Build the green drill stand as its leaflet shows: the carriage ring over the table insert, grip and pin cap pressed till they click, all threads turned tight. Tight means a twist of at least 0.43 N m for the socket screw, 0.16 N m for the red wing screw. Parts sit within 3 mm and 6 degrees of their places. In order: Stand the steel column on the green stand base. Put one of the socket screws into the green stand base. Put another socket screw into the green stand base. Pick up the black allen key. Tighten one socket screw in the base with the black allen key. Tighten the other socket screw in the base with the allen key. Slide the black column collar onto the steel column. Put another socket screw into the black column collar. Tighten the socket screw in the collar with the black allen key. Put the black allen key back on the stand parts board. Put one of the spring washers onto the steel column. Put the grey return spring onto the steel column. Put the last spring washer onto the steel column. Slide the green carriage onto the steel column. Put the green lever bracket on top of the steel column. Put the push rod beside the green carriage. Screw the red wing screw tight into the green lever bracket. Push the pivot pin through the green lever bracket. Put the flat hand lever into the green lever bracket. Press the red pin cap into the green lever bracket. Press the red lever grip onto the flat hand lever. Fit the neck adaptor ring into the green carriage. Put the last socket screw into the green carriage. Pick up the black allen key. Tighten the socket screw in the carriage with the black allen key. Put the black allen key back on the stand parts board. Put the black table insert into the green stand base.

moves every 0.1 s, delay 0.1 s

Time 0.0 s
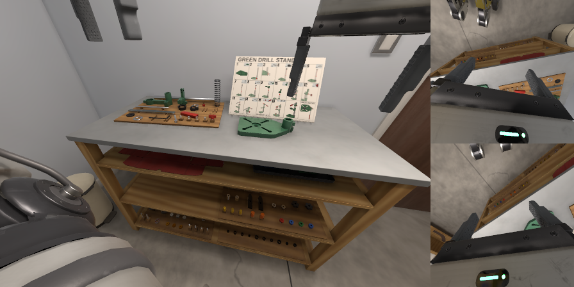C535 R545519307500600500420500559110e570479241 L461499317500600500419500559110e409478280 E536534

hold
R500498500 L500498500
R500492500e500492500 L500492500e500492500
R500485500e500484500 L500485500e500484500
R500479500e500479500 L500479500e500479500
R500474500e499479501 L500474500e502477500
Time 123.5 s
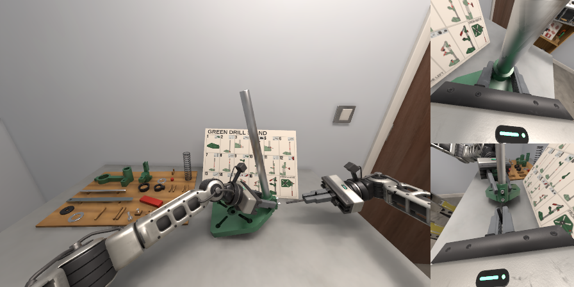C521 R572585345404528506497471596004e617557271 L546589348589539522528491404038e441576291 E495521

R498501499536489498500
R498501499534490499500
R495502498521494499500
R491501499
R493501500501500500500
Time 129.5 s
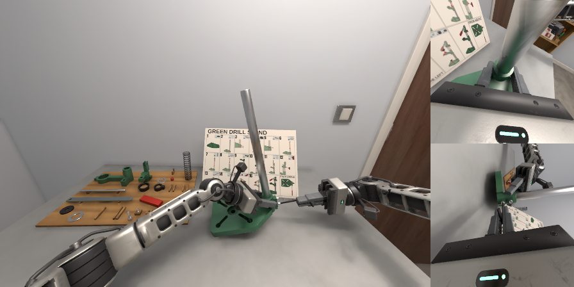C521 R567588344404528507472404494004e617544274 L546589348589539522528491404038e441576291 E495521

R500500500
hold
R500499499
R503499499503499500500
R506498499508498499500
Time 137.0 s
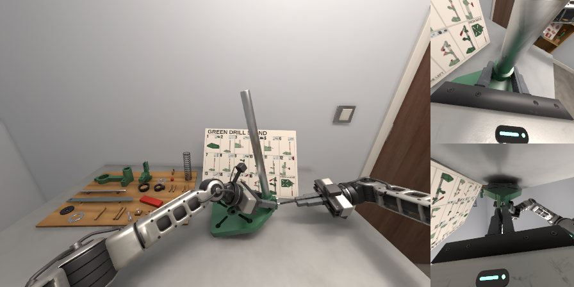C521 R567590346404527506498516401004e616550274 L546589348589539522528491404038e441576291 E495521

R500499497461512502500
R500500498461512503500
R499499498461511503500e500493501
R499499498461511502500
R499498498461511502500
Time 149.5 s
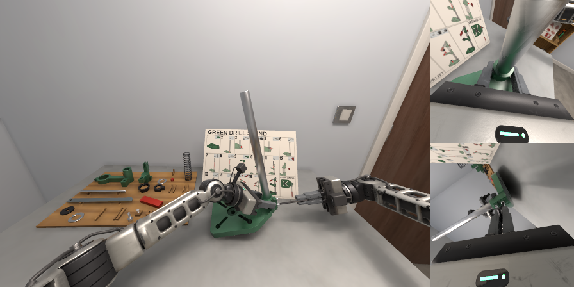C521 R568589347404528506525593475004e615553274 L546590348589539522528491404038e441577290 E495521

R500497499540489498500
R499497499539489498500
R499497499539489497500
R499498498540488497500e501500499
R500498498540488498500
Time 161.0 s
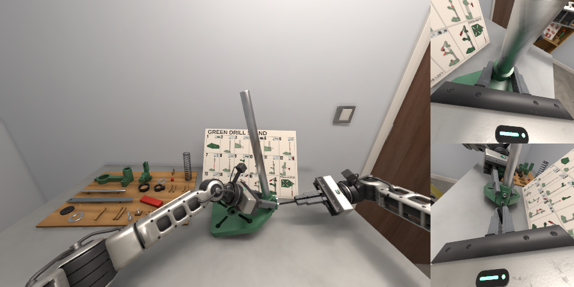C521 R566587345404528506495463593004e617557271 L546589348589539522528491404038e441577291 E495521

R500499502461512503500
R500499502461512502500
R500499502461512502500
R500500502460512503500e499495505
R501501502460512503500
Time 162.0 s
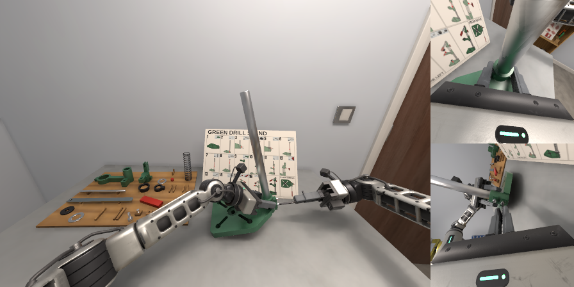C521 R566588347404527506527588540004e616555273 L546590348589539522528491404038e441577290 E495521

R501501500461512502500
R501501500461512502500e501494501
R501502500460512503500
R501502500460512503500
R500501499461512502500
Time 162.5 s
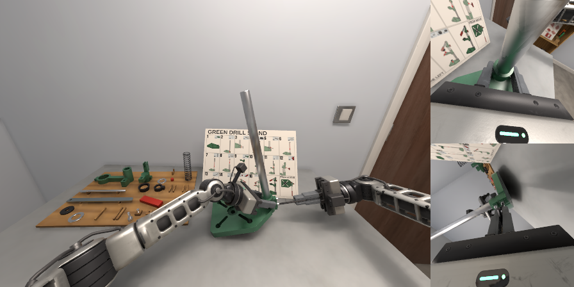C521 R566589347404527506523590464004e615552274 L546589348589539523528491404038e441576291 E495521

R500501499461512502500
R500501498461512502500
R500501498460512502500
R500500498460511503500e500493501
R500501498460511503500
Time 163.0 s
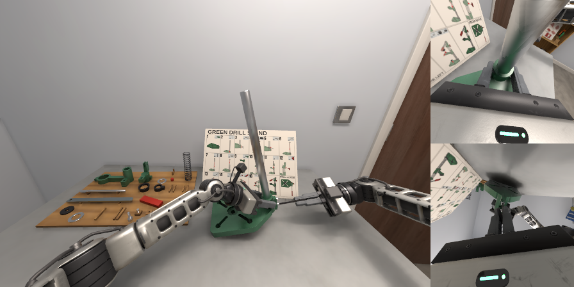C521 R566590346404528507506541409004e616551274 L546589348589539522528491404038e441577291 E495521

R500500498461511502500
R500500498461512502500
R500499498460512502500
R500499498460512502500
R499499498463511502500
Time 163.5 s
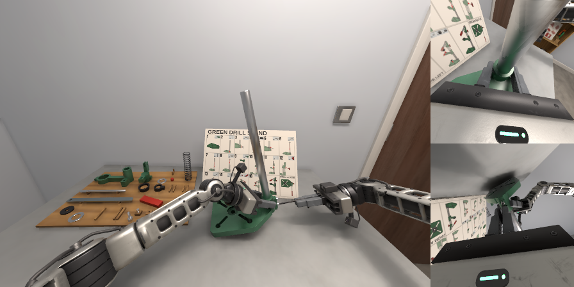C521 R566590345404528506485469406004e616548274 L546589348589539522528491404038e441576291 E495521

R500500498476507502500
R500500500
R500500500
hold
hold
R500500501505500499500
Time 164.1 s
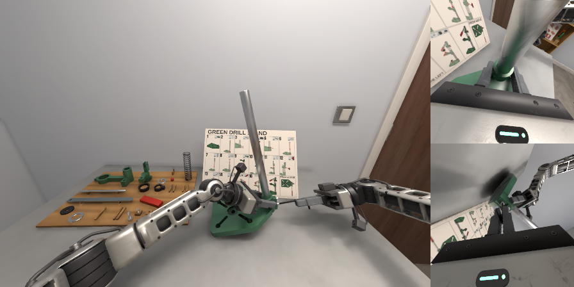C521 R566589345404527506480446418005e616548274 L546589348590538522528491404038e441577291 E495521

R501500501512498498500
R502500501514497498500
R505499500512497499500
R510497500508498500500
R514495499
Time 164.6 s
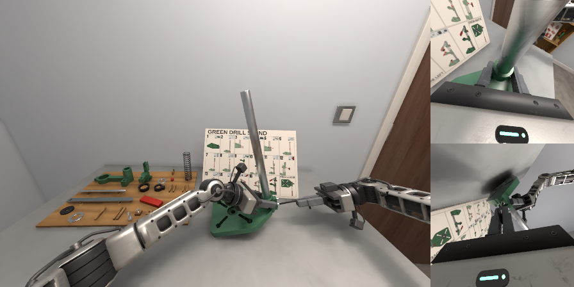C521 R568589345404527507483463409004e617548274 L546589348589539522528491404038e441577291 E495521

R517494498
R519493498
R513495498
R505498499
hold
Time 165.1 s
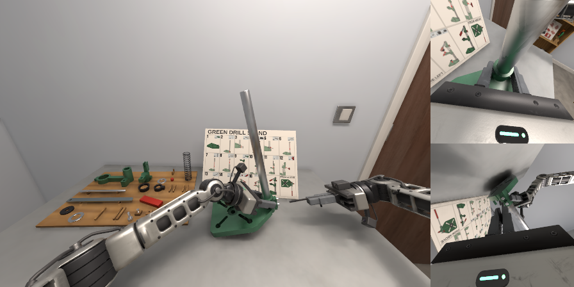C521 R576587344404527507483464408004e617548273 L546589348590539522528491404038e441577291 E495521

hold
L502504500500500503500
L504510500500500506500
L505513499500500508500
L505512499500500507500
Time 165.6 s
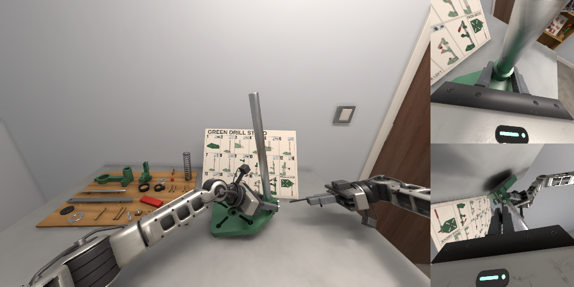C521 R576587344404527507483464408004e617548274 L547593348587545523529493404038e442575291 E495521

L504512499500501507500
L504512499500501507500
L503513499500501507500
L503512499500501507500
L502509499500501505500
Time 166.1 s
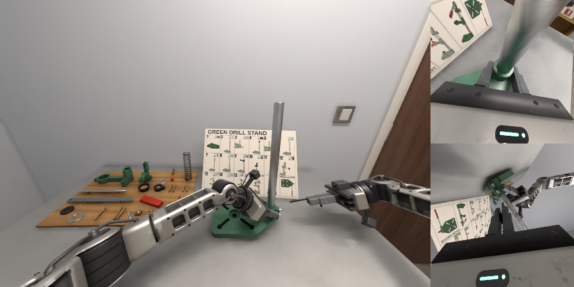C521 R576587344404527507483464408004e617548274 L550602348577559523530499404038e448571293 E495521

L501505499500501503500
L500501499
hold
hold
L500501499499501500516
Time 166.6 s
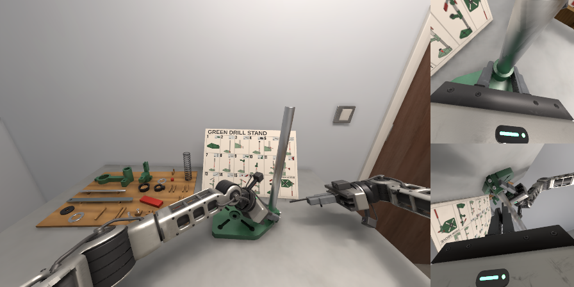C521 R576587344404527507483464408004e617548274 L550603348576561523529500404038e450571293 E495521

hold
hold
L499502500500500501500
R499499499504499500500 L495498498
R497497496511497500500 L488492496
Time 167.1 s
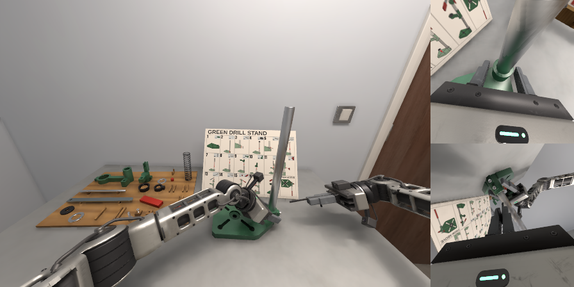C521 R575587344404527507484466407004e617548273 L550603347575562523529500404054e449571294 E495521

R496496494516496500500 L483487494
R495496493518495500500 L481486493
R496495494518495501500e503495494 L483489485
R495495494518496501500e504495495 L485494474
R495495494518496501500e504498493 L487497468
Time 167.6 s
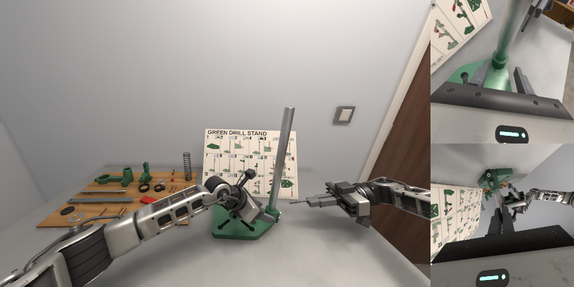C521 R573585341403524507492497400004e619547270 L541597340575561523529500404054e436571293 E495521

R496496494518496500500e504501492 L489499469
R496495494518496500500 L493499478
R495496494518497501500 L497501489
R495496495518497501500
R495495495518497500500
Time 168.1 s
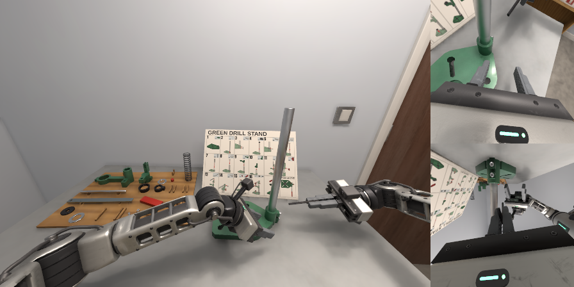C521 R570583338402521508499531405004e621547266 L537597331575562523529500404054e429573291 E495521

R495494495519497500500
R495495494519497500500
R495495495518497500500
R495495495518497500500
R494494495518497500500
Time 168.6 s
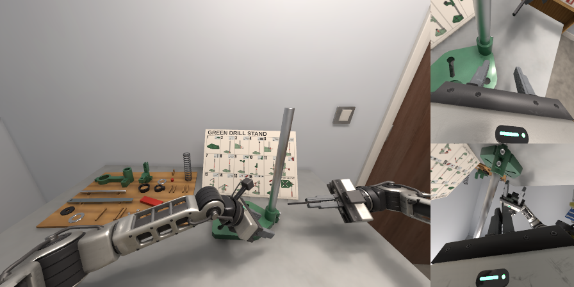C521 R568581335402518509503559419004e623547262 L537597331575562523529500404054e429573291 E495521

R494494495518498500500
R495494495519498499500
R495494495519498499500
R494494496518498499500
R494493496518498500500
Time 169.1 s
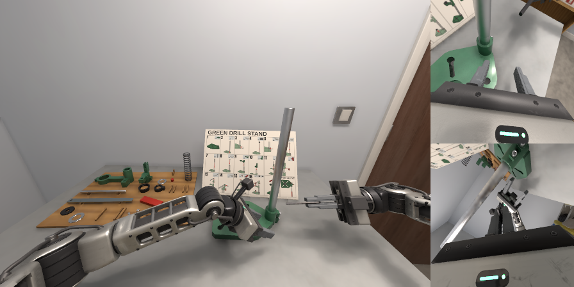C521 R565578333402516511507583445004e624546259 L537597331575562523529500404054e429573291 E495521

R493493496518498500500
R493493496518499499500
R495494497515499499500
hold
hold
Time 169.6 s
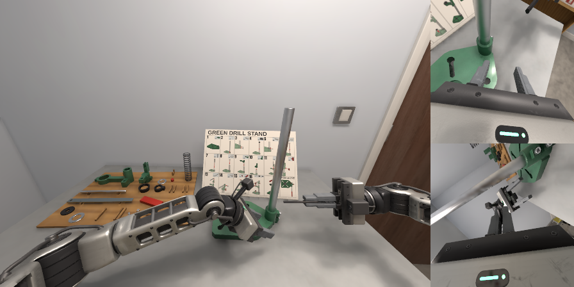C521 R562574331402514513510596472004e625545256 L537597331575562523529500404054e429573292 E495521

hold
hold
R496496498508500499500
R493492497516499499500
R492490496519499499500
R492490497518499498500
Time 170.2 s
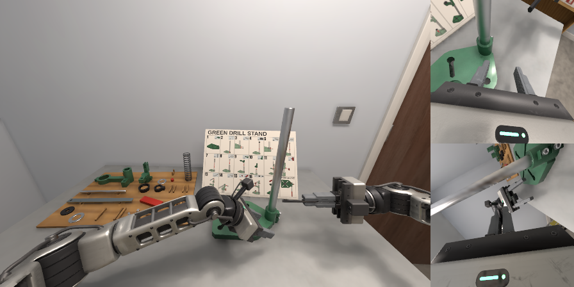C521 R560572330402513514511598483004e626545254 L537597331575562523529500404054e429573292 E495521

R491489497518499498500
R490488497519499498500
R489487497519499499500
R488484498518499499500
R486481499518500498500
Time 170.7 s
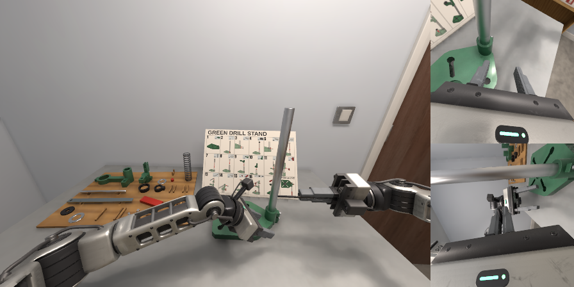C521 R554565329402511516514597522004e626543251 L537597331575562523529500404054e429573291 E495521

R484478499518500498500
R482472499519500498500
R480467500519500497500
R479466501518500497500
R480467501518499498500
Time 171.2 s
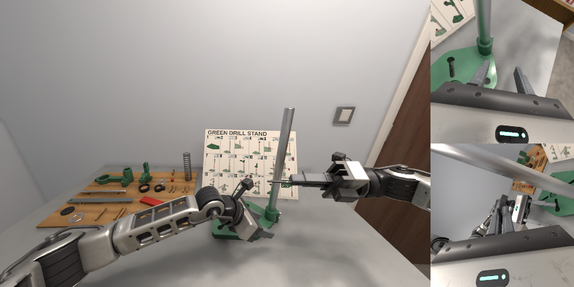C521 R546553328402509519518584551004e627542251 L537597331575562523529500404054e429573291 E495521

R484470501518500498500
R487473500519500498500
R488476499519500497500
R490479499518500497500
R491481498518500497500
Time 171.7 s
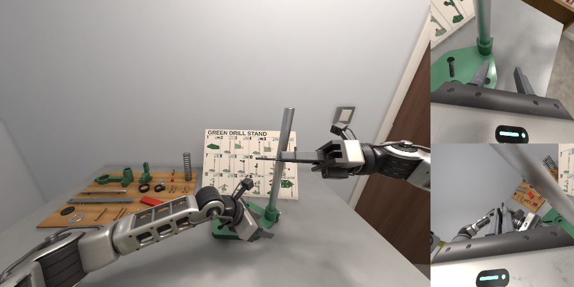C521 R537537329403507522521561576004e626542254 L537597331575562523529500404054e429573291 E495521

R492482498518500497500
R493483498518501497500
R494484497518501497500
R494485497519500497500
R494485496518500497500e500495501 Le500500501
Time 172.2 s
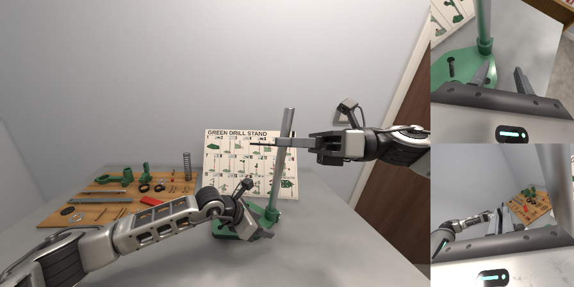C521 R533528328403505525525530592004e625541255 L537597331575562523529500404054e429573291 E495521

R494485496518501496500
R495486496517501496500
R497492498511500498500
R499497499
hold
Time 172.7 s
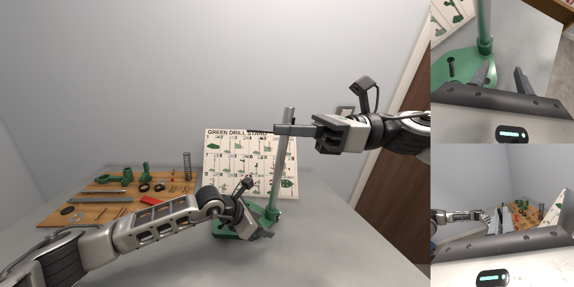C521 R530520326404504527527500596004e625539256 L537597331575562523529500404054e429572292 E495521

hold
B500500499
B500500494
B500500484
B500500472
